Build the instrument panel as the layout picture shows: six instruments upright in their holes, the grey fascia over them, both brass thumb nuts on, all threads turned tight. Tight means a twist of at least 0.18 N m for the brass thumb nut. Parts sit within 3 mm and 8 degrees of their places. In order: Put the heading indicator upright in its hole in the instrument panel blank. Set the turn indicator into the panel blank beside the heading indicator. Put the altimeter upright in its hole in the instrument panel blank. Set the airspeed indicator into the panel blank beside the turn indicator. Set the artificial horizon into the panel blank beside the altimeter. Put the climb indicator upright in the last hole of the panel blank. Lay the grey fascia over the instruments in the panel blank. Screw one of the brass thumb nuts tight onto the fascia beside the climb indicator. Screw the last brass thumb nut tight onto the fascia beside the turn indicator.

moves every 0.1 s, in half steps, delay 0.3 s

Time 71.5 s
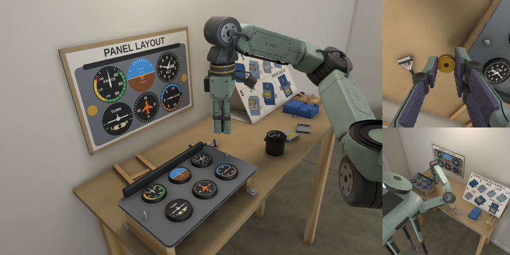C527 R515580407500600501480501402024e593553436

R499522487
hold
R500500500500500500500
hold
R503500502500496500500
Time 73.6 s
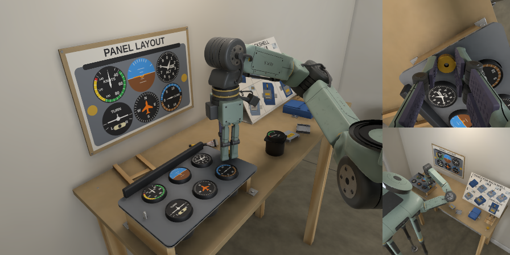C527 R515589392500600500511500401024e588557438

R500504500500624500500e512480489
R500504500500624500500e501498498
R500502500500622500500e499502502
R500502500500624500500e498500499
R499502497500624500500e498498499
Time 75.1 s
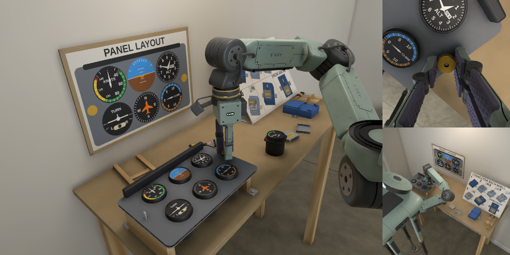C527 R515590392500600500510500599024e594547433

R497502501500626500500e500500500
R497502501500624500500e499502502
R497502501500622500500e498502503
R499502502500620500500e499502502
R499502502500622500500e508486491
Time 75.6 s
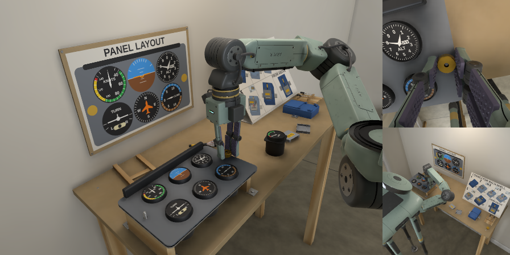C527 R515590392500600500594500534024e594547433

R499502502500616500500
R499502502500576500500
R499502502500528500500
hold
hold
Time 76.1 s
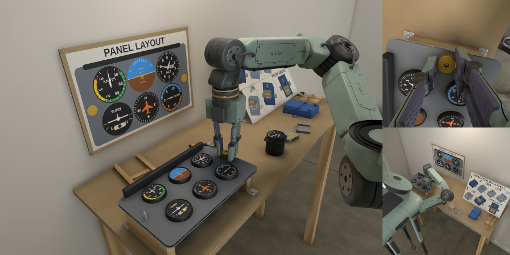C527 R515590392500600500576500435024e597541429

R499502502500500500510
R499502502500500500508e497506505
hold
R500500500500498500500
R501500498500490500500
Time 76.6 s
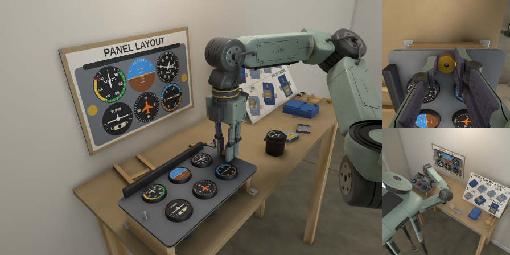C527 R515590392500600500572500431026e597541429

R499500497500450500500
R498500499500404500500
R500500500500382500500e458572540
R500498500500376500500
R500500500500378500500e471544520
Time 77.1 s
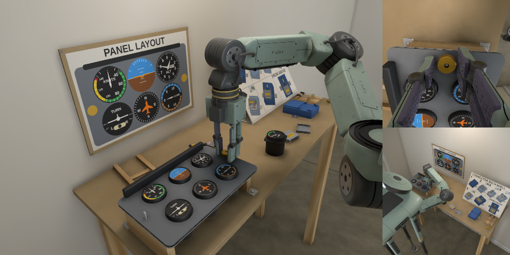C527 R515590392500600500582500442032e596543431

R498500499500378500500e486518508
R501500498500378500500e496506502
R500500500500378500500e496502500
R500500500500376500500e500500500
R500498500500376500500e501496498
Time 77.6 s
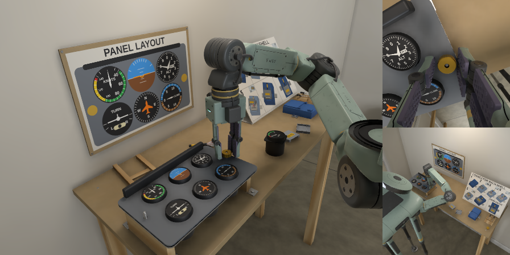C527 R515590392500600500583500556032e587557438

R501500498500376500500e504494498
R500500500500376500500e504494498
R500500500500376500500e504494498
R502500501500380500500e503498499
R502500501500378500500e496508502
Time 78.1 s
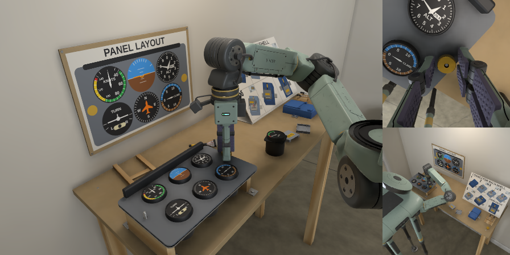C527 R515590392500600500485500599032e588557438

R500500500500378500500e495510504
R500500500498376499500e497504501
R500498500500376500500e501496498
R500498500500378500500e504494498
R500500500500378500500e501496498
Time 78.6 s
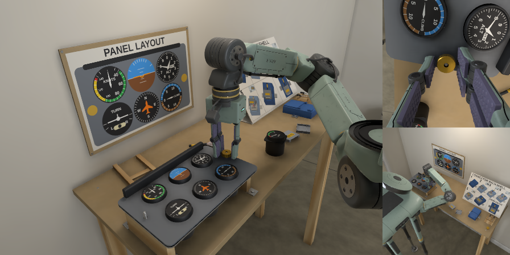C527 R515590392500600500405500531032e587558438

R500500500500378500500e501498498
R500500500500378500500e500500500
R500500500500378500500e500500500
R499500502500378500500e497502501
R499500502500376500500e486520508
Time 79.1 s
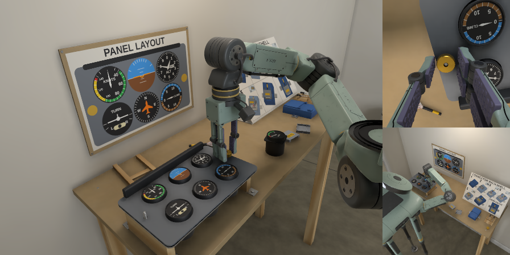C527 R515589392500600500431500427032e588557438

R500498500500386500500e486520508
R500500500500428500500e493508503
R500500500501470498500
hold
hold
